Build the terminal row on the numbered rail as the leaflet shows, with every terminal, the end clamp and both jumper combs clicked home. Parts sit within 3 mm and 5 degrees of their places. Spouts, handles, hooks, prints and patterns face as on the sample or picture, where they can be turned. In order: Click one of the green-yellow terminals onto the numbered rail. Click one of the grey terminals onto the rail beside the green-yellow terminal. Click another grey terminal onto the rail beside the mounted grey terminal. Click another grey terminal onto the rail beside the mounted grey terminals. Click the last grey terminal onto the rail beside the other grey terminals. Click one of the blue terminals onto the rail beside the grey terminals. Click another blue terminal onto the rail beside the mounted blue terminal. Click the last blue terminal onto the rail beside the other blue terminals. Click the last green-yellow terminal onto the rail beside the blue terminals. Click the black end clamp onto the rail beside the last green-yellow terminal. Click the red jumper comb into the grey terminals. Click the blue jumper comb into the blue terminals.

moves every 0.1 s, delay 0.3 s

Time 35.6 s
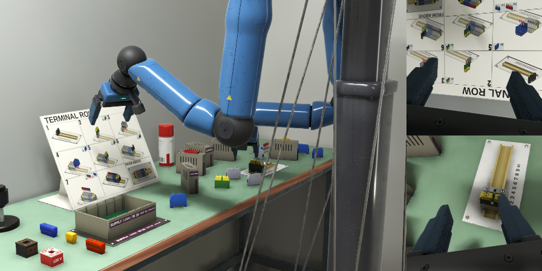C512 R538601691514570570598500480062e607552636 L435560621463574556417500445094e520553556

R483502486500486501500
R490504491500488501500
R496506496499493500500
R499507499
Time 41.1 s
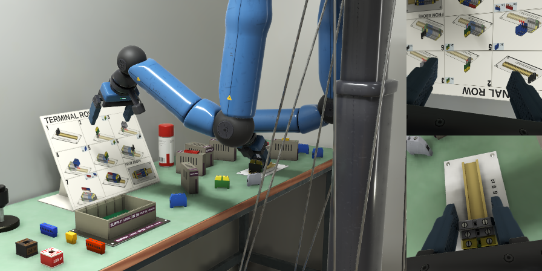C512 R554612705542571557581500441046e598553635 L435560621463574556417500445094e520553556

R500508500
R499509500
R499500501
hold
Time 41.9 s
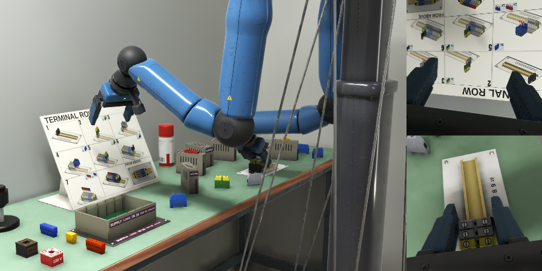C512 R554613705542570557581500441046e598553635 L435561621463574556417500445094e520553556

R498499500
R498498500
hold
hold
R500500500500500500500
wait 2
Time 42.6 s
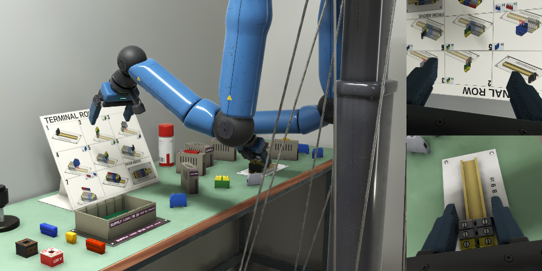C512 R554613705542570557581500441046e598553635 L435560622463574556417500445094e520553556

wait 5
R500500500500500500516
hold
hold
hold
hold
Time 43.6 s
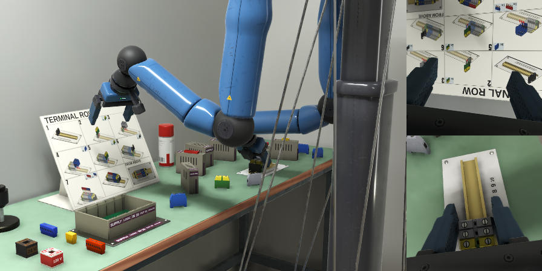C512 R554613705542570557581500441046e598553635 L435560621463574556417500445094e520553556

hold
R500498500
R500494500
R499489500499499500500
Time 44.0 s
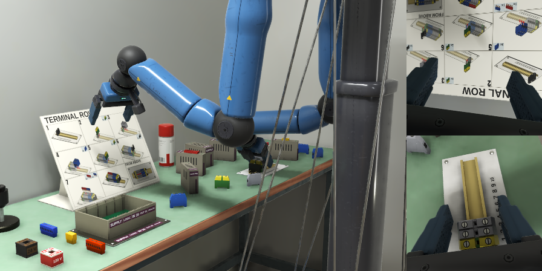C512 R554613705542570557581500441062e598553635 L435560621463574556417500445094e520553556

R499483500499498500500
R499480498499496501500
R497482491496490502500
R494486483494485502500
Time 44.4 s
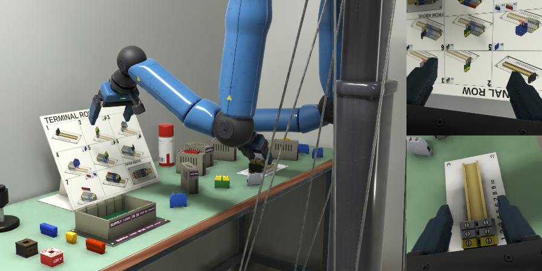C512 R554610705541571557581500442062e599553635 L435560621463574556417500445094e520553556

R493490477494483503500
R492493473494483503500
R492497473493484503500
R492500474493484502500
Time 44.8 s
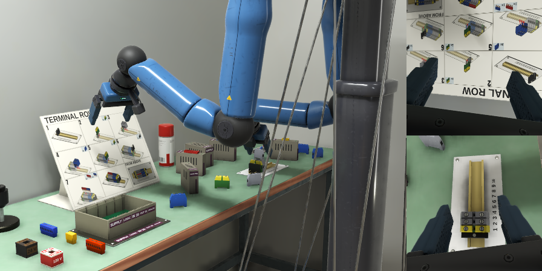C512 R552602700529576559590499456062e605552632 L435560621463574556417500445094e520553556

R492501475493483501500
R493502475493483501500
R494503475493484501500
R493503474492483501500
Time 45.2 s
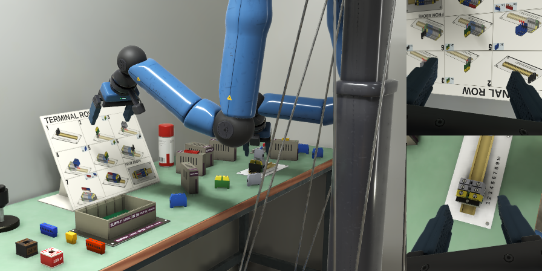C512 R548601688511582556598499481062e616550630 L435560621463574556417500445094e520553556

R493501473492483500500
R493500472493484499500
R493499471493483498500
R494499473493484498500
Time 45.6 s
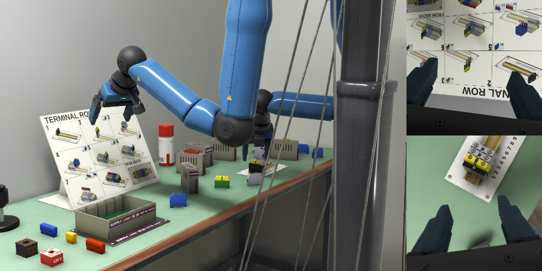C512 R545602677497588547600500507062e624547631 L435560621463574556417500445094e520553556

R495503480493486499500
R497507488494488499500
R499509494497493499500
R500508498
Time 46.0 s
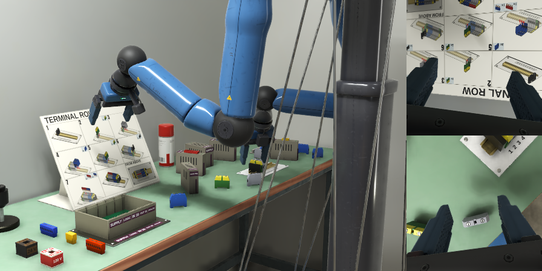C512 R542602665489593536595499531062e628546635 L435560621463574556417500445094e520553556

R500504500
hold
hold
R500506501500501500500
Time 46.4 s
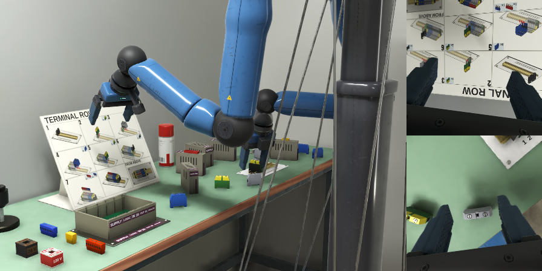C512 R542605663487594531592500540062e629545634 L435560621463574556417500445094e520553556

R501513502500502500500
R500519502
R500521501500501500500
R500517500
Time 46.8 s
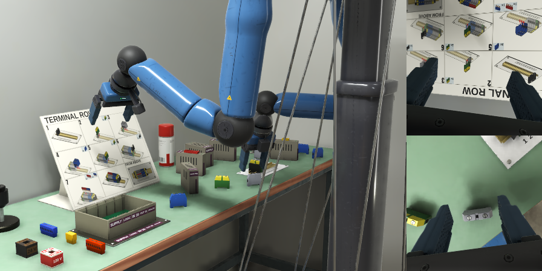C512 R542607663487594532592500539062e628545634 L435560621463574556417500445094e520553556

R500510500
R500504500
hold
hold
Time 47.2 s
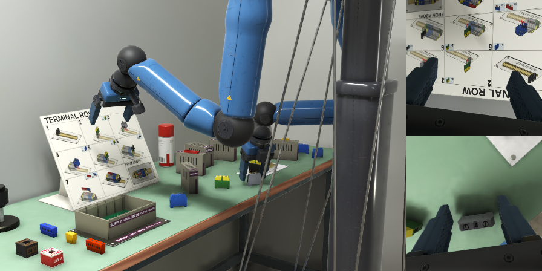C512 R542615663488594532593500537062e627546634 L435560621463574556417500445094e520553556

R501500500500500500460
R501500500500500500460
R500500500500500500460
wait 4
R500499499500500500460
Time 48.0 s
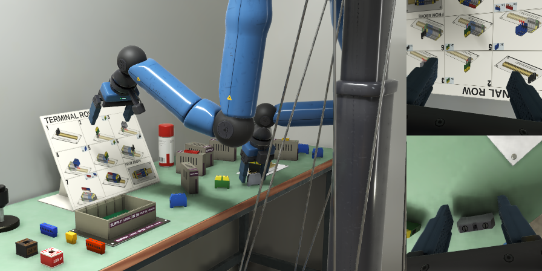C512 R542616663488594532593500537062e627546634 L435560621463574556417500445094e520553556

R500499499500500500490
R500500500500500500490
R500498501500500500490
R500493500
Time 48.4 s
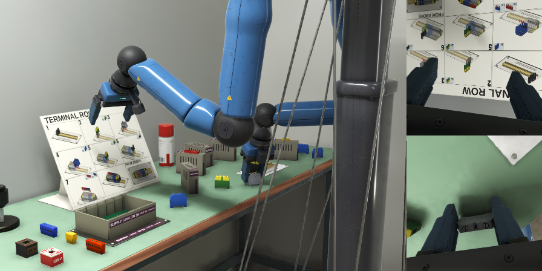C512 R542616663487594532593500537046e627546634 L435560621463574556417500445094e520553556

R501489502500503500500
R502488505501508501500
R504486513501513501500
R507485523502516501500
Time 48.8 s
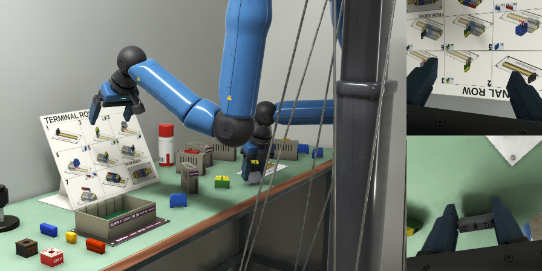C512 R542614663488594532593500537046e627546634 L435560621463574556417500445094e520553556

R509485531502518500500
R510485534502519500500
R509485535501519500500
R509485534501519500500
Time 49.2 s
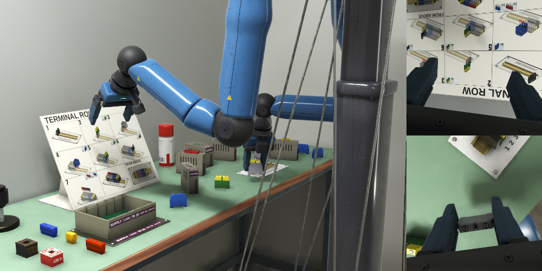C512 R544608671493593535599501517046e626546631 L435560621463574556417500445094e520553556

R510487534501519500500
R510490533500519500500
R510495533499519500500
R510501534499519500500
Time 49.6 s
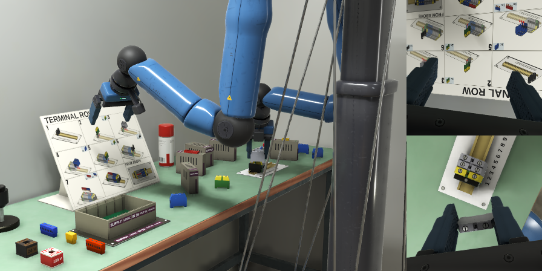C512 R549601686504593537599501488046e617549625 L435560621463574556417500445094e520553556

R510507533499519500500
R509512528499519499500
R507515520499516499500
R503518509499510500500
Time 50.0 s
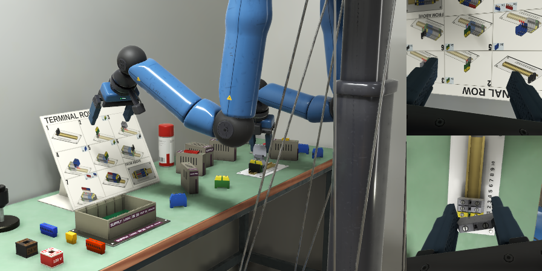C512 R553600701513594533591501459046e605552627 L435560621463574556417500445094e520553556

R501517502500505501500
R500513500
R500508499500500500500
hold
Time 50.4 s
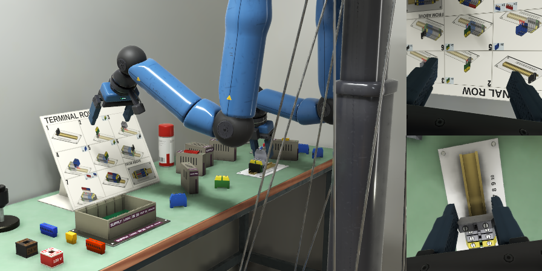C512 R556608708520594527581500442046e597553632 L435561622463574556417500445094e520553556

hold
R500500500
hold
R500501499
R499502499
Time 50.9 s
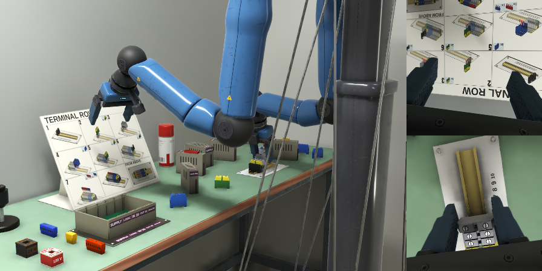C512 R556611708520594527581500441046e597553632 L435560621463574556417500445094e520553556

R498504498
R498504497
R499505498
R500505499
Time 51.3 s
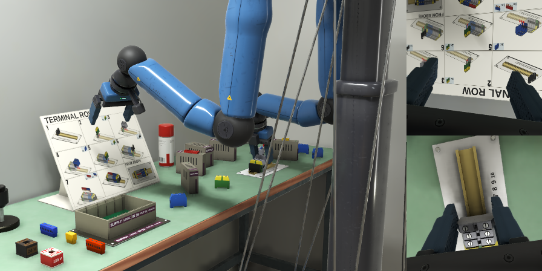C512 R556612707520594528581500441046e597553632 L435560621463574556417500445094e520553556

R500505500
R500505500
R500506500
R500507500
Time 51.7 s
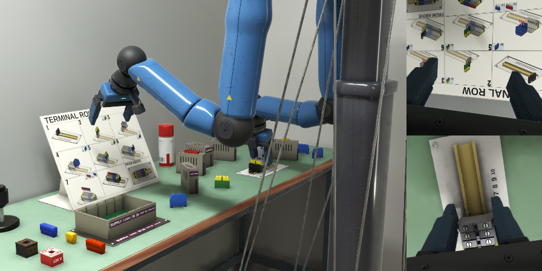C512 R555614706520594527581500441046e598553632 L435560621463574556417500445094e520553556

R500510500
R500501501
hold
hold
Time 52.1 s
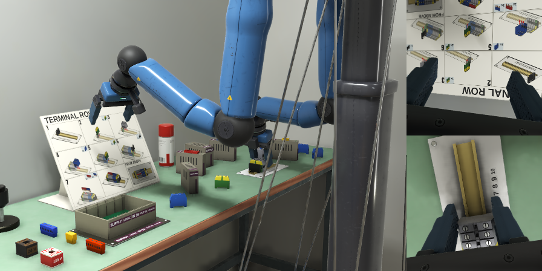C512 R555615706520594528581500441046e597553632 L435560621463574556417500445094e520553556

hold
hold
hold
R499500500
